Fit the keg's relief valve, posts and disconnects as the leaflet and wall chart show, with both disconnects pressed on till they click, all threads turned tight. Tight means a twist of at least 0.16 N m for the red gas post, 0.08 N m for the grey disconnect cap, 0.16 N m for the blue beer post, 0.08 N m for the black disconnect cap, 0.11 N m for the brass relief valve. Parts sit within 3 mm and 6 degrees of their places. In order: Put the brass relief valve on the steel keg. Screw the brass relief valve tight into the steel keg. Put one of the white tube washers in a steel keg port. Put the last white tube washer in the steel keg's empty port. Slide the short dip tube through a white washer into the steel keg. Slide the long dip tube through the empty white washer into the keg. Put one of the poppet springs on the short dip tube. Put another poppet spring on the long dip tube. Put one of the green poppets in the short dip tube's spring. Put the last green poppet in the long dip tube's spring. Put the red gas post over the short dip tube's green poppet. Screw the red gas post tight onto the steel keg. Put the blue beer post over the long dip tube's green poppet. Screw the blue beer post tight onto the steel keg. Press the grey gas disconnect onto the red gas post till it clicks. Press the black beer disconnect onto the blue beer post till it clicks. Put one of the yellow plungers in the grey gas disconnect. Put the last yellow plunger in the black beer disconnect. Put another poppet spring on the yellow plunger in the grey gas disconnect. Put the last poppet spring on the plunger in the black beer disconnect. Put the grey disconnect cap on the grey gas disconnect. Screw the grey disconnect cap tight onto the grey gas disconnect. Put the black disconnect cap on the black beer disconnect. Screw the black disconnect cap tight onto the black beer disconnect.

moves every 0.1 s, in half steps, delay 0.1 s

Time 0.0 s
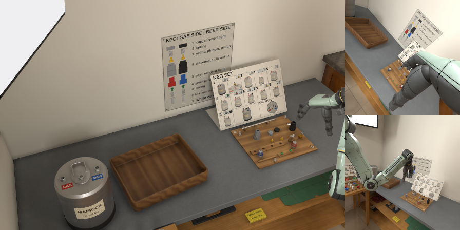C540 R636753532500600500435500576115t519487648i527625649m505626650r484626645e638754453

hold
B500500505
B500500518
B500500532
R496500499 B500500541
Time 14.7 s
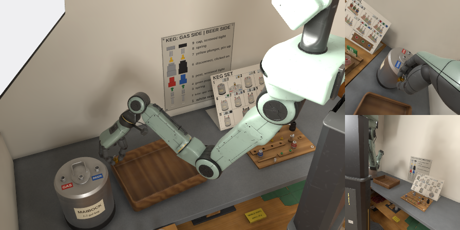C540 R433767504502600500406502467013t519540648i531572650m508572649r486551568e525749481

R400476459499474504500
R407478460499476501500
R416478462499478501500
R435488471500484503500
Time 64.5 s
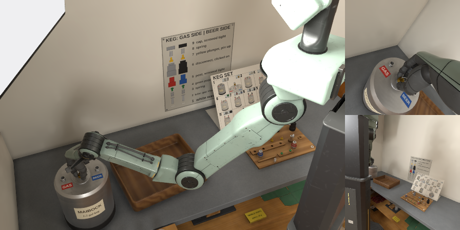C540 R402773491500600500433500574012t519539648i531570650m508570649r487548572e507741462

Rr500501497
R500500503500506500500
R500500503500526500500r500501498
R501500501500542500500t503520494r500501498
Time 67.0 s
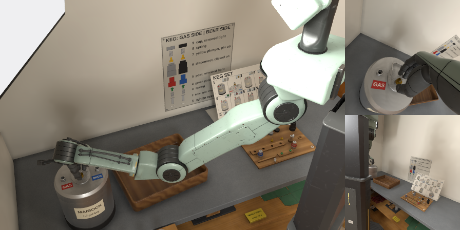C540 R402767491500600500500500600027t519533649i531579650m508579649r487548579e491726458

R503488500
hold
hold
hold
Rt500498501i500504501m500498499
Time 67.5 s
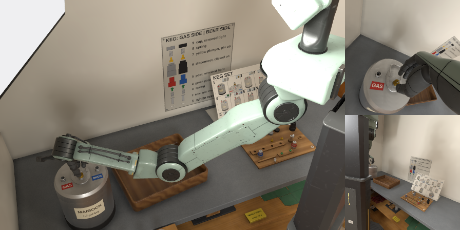C540 R402766491500600500500500600027t519533648i530579650m508579649r487548580e491726458

Rt500486503i498517503m499487490
Rt500471502i496532502m499475469
Rt501466500i492535499m500477453
Rt501469496i494527495m501489460
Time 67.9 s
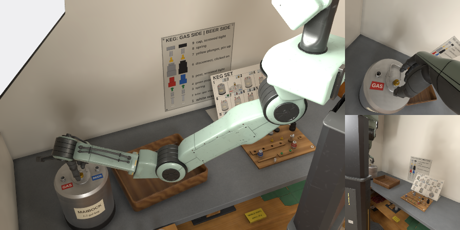C540 R402765491500600500500500600050t519512651i528605653m506558626r487548580e491726458

Rt501481496i494514496m501500475
Ri496506498m500500489
Rm500500494
hold
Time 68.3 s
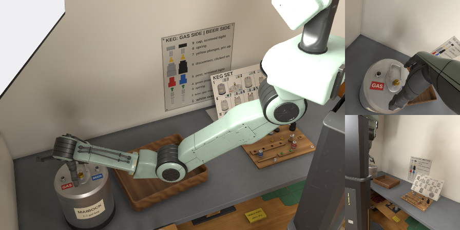C540 R402765491500600500500500600082t520487647i520625648m508552591r487548580e491726458

hold
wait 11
R526504510t500506502i500494502
R553510518500502500500t500510502i500490502
R578516527500504500500t500512501i500488501
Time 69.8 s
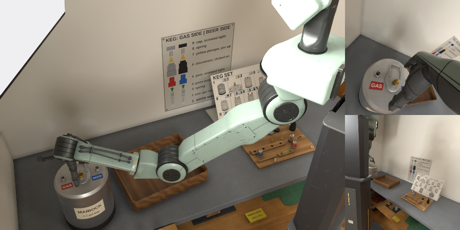C540 R404766492500600500500500600081t520488648i520624649m508553590r487548580e493728458

R592518535500506500500t500511500i500489500
R600522536500506497500t500509499i500491499
R600522536500506497500t500509499i500490499
R598522534501506499500t500508499i500490494
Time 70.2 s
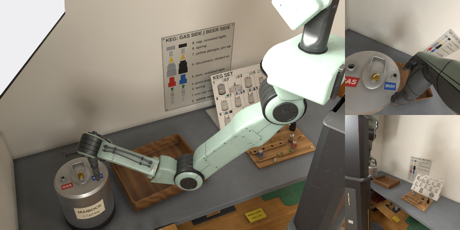C540 R424770498500600500503500600058t520503649i520608650m508553590r487548580e508742461

R598522534501506499500t500509493i501490488
R601520534500506497500t501511486i502491485
R600520536499506499500t502510482i502492487
R598522534499506499500t501508487i501491493
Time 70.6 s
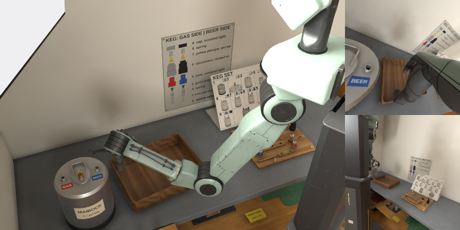C540 R446774506500600500507500600037t521517642i521593638m508553590r487548580e525753463

R598522534500508497500t500508494i501491497
R598520534501506499500t500509498i501490499
R598520534501506499500t501508500i501495500
R598520534501506499500i501495500
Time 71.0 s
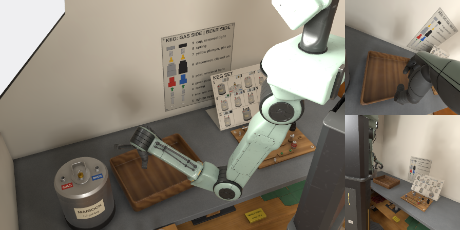C540 R470779515499600499512501599018t522529629i523580630m508553589r487548580e548761462

R598520534501506499500t500505500i500496500
R598520534501506499500t500500499i500498499
R597522533501506499500t500502498i501494498m500500498r500500498
R597520533501506499500t500499500i500499500m500500501r500499500
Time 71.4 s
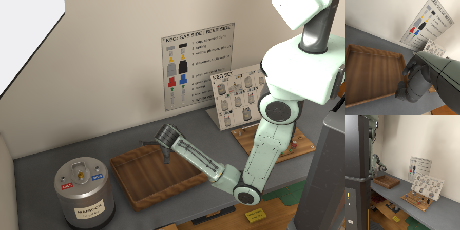C540 R490783521499600499516501599011t522534629i523577630m508553589r487548580e561763460

R597520533501508499500t500503501m500500501r500500501
R597520533501506499500t500503500i500498500m500500501r500501500
R598520534501506499500t501509497i502491497m500500496r500500497
R598520534501506499500t500501500i500500501m501500500r500499500
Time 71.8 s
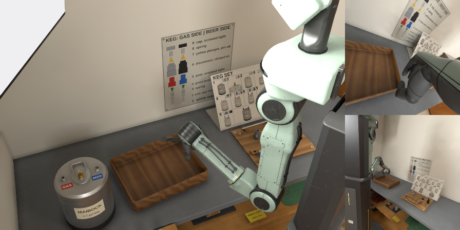C540 R512788529499600499521501598009t522536629i524575630m508552590r487548580e574763452

R598520534501506499500t499499501m500500501r500500501
R597520533503506497500i499505502
R578516527503506497500
R540508515
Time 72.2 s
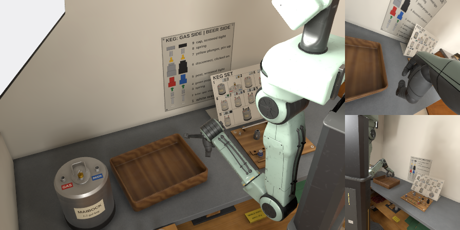C540 R536793537500600499525501597007t522537629i524574631m508552589r487549580e580762440

hold
hold
hold
R514500526
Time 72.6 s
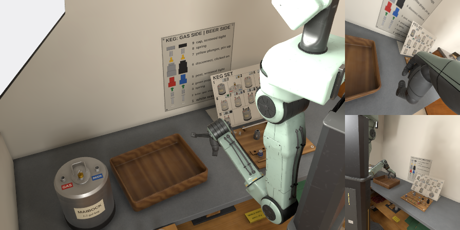C540 R539793538500600500526500596007t522537629i524575631m508552589r487549580e580762440

R531500552501502501500
R545500573501504501500
R556502585500504500500
R564504584501504499500
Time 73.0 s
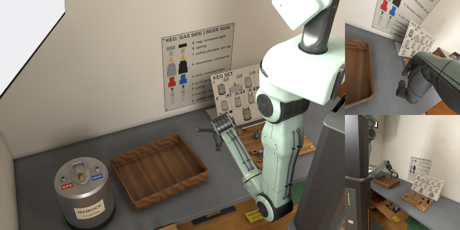C540 R545793548500600500528500596007t522537629i524575631m508552589r487549580e575762444

R575506578503506500500
R583510566503506500500
R589512556501506499500
R596516546501506499500
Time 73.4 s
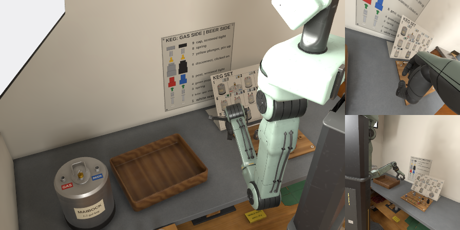C540 R561795565499600500531501595007t522537629i524575631m508552589r487549580e570763454

R601520537501506499500
R602522524503506497500
R604522516503508497500
R605522511501508499500
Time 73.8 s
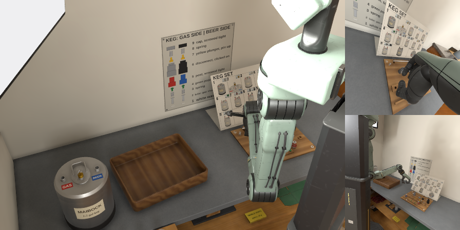C540 R586800574500600500536500593007t522537629i524575631m508552589r487549580e571763462

R605524511501506499500
R605526511501506499500
R605526511501506499500
R605524511501506499500
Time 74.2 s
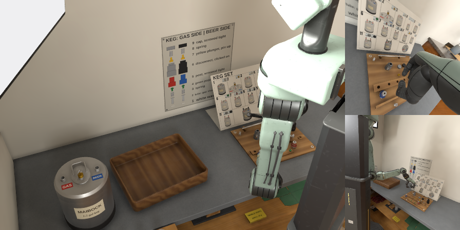C540 R607805576499600500539500592007t522537629i524575631m508552589r487549580e573763466

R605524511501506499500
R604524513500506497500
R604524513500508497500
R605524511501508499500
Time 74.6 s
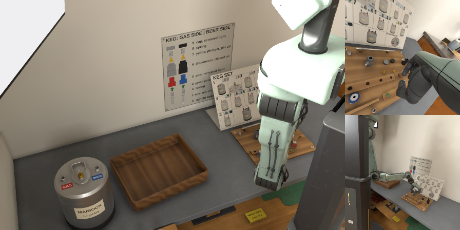C540 R633811579499600500544500590007t522537629i524575631m508552589r487549580e583760477

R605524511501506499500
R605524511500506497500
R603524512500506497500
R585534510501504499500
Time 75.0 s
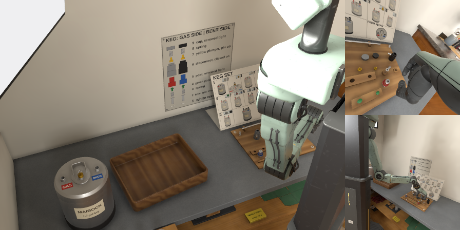C540 R653816582499600500548501588007t522537629i524575631m508552589r487549580e592757484

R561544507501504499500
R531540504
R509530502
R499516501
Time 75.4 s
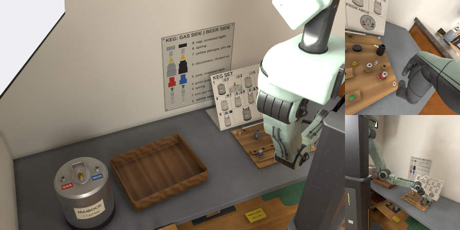C540 R668825583499600500550501587007t522537629i524575631m508552589r487549580e601751491

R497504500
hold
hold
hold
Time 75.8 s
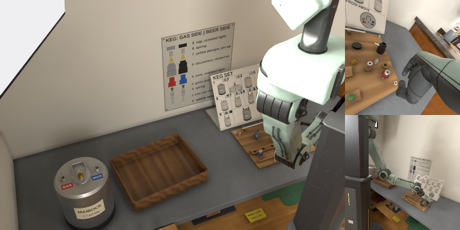C540 R667827583500600500550500587007t522537629i524575631m508552589r487549580e601752491

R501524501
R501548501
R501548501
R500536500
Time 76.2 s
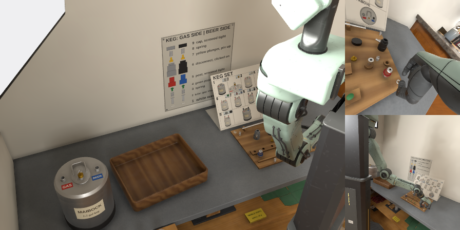C540 R668834584500600500550500587007t522537629i524575631m508552589r487549580e603750493

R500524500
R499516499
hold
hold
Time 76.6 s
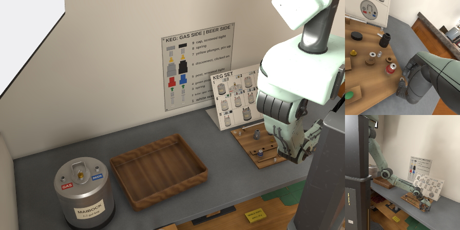C540 R668838584500600500550500587007t522537629i524575631m508552589r487549580e604749495

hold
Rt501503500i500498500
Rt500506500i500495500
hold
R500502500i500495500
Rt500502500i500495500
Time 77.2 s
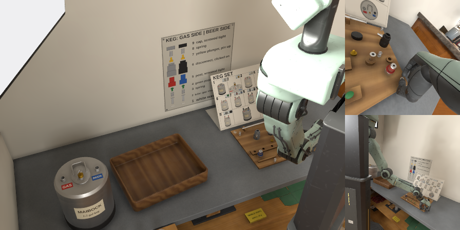C540 R668838584500600500550500587000t522542629i524571630m508552589r487549580e604749495

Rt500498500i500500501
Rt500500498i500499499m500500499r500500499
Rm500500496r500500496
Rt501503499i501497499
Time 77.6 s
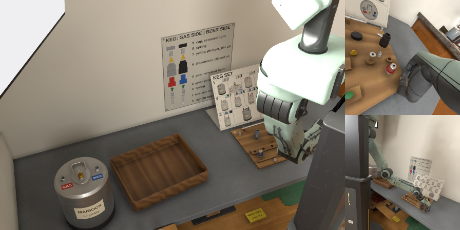C540 R668839584500600500550500587000t522542628i524569630m508552589r487549579e604749495

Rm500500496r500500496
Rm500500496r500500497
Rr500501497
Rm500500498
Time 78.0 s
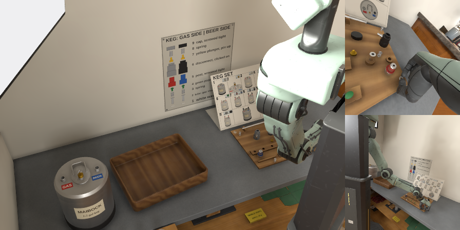C540 R668838584500600500550500587000t522542628i525568630m508553582r487549573e604749495

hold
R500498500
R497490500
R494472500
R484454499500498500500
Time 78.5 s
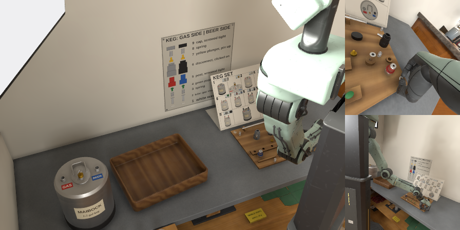C540 R668838584500600500550500587000t522542629i525568630m508552582r487550573e604749494

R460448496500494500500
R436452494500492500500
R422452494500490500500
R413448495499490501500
